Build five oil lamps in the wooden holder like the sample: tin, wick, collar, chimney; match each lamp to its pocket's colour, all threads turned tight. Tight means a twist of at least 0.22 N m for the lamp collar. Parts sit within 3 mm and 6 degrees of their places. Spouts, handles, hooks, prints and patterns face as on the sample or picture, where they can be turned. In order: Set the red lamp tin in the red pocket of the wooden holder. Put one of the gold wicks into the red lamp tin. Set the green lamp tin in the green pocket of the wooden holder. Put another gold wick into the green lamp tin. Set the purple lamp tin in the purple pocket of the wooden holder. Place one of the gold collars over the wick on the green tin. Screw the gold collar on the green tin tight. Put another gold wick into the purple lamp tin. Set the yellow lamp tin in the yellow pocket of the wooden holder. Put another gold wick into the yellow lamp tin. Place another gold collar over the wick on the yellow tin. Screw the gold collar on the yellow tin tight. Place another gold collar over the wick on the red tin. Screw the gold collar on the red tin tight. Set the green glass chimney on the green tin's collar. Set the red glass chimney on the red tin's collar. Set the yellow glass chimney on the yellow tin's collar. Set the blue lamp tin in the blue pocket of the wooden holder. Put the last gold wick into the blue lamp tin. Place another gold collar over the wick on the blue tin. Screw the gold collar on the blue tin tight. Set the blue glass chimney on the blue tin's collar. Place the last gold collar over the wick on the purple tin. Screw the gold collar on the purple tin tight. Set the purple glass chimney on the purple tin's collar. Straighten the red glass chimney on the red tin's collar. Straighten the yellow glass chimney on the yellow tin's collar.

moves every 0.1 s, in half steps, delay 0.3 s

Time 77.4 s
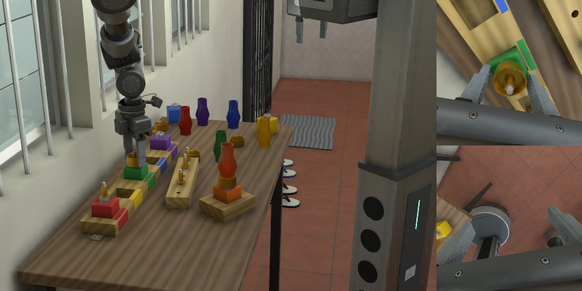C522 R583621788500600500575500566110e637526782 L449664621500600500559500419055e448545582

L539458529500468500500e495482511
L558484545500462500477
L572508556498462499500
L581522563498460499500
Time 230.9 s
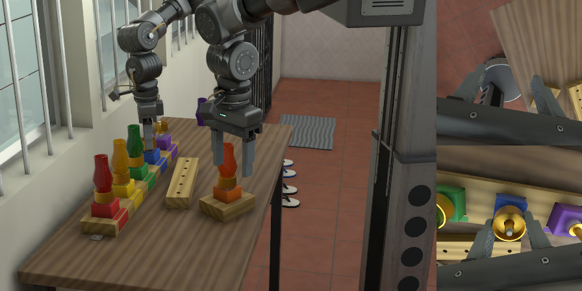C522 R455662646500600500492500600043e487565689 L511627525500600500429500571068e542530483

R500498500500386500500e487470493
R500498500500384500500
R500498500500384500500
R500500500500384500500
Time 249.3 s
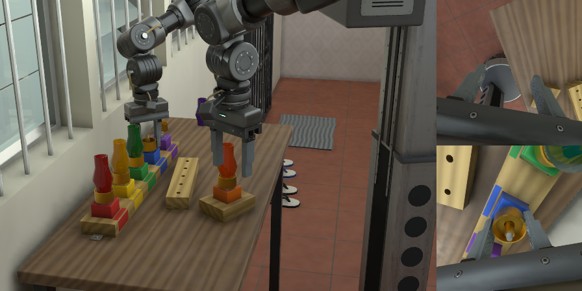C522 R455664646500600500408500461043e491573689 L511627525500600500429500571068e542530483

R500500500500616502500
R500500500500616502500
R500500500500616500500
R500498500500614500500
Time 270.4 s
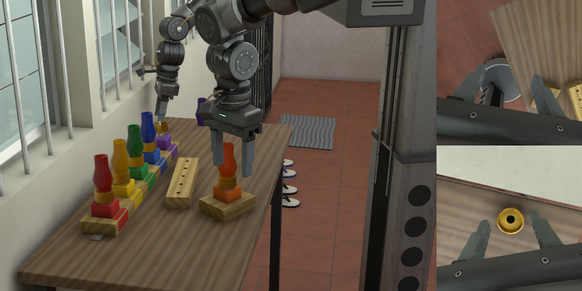C522 R453672730480598495477500597059e510563753 L511627525500600500429500571068e542530483

R500530500
R500518500500500500477
R500510502
hold
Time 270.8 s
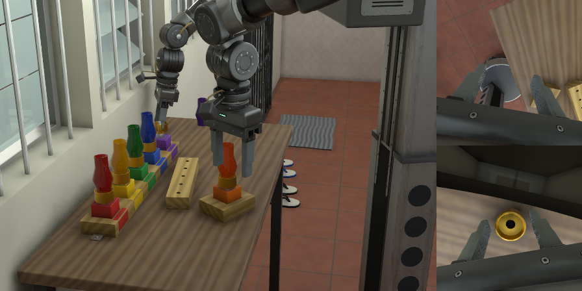C522 R453679730480598495477500597059e509566750 L511627525500600500429500571068e542530483

hold
R500500500
hold
R500500500500500500492
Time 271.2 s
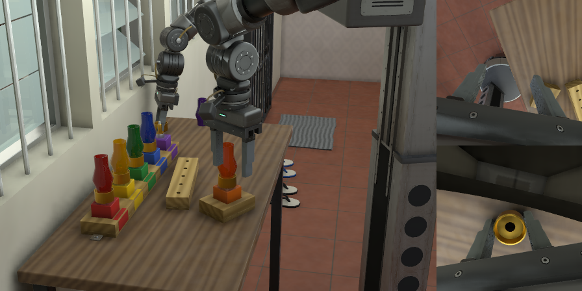C522 R453681730480598495477500597043e509568748 L511627525500600500429500571068e542530483

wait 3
R500484498
R502462496500498500500e498468520
R509430487500490500500
R519410474500480500500
R530406448500470500500
R536418425500464498500
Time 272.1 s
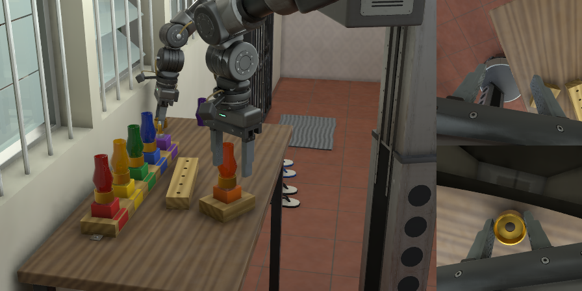C522 R453676730480598495476500597043e509566750 L510627525500600500429500571068e542530483

R535436405500460498500
R532450396500460498500e474480485
R525462386500458500500e464490468
R515468386500458500500e454494453
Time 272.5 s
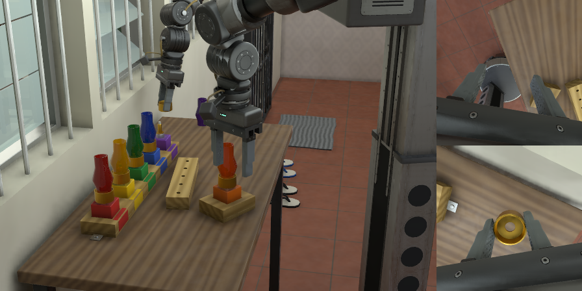C522 R459658718481598491456500590043e510555758 L511627525500600500429500571068e542530483

R505476385500460500500
R496480384500460500500
R487488389500460498500
R478492402500462498500
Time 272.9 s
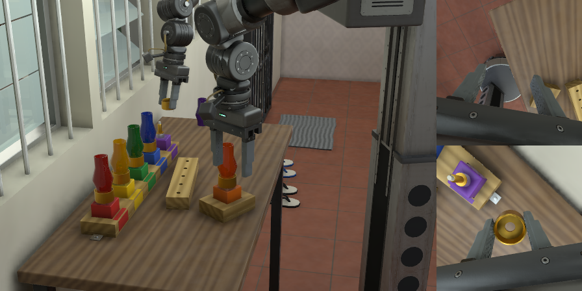C522 R463651696484598486432500574043e504552753 L511627525500600500429500571068e542530483

R481502428500472500500
R487508457500482502500
R494508485
hold
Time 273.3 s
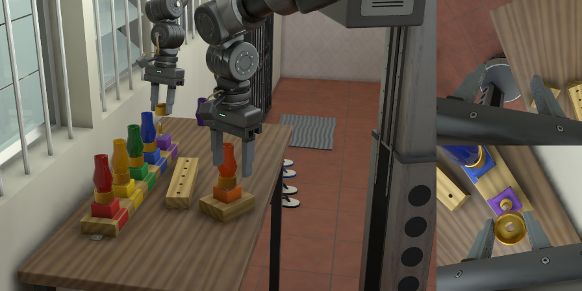C522 R461648674490598483415500552043e494553737 L510627525500600500429500571068e542530483

hold
R500500500
hold
R500504500
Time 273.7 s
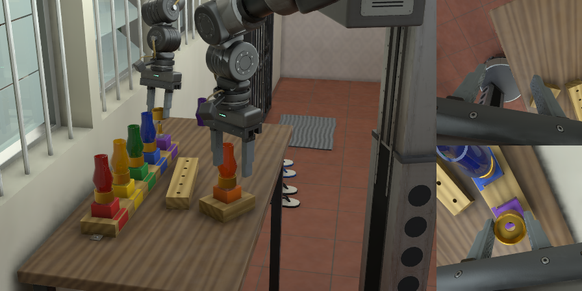C522 R459650671490598482412500548043e491555732 L511627525500600500429500571068e542530483

R500512502500500498500
R500526502
R500538502e503518490
R502546500e503520488
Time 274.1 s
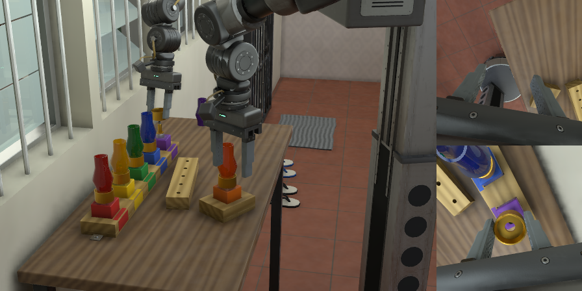C522 R459650670490598482412500548043e491555732 L510627525500600500429500571068e542530483

R500544500
R500536500
R500524500
R502512500
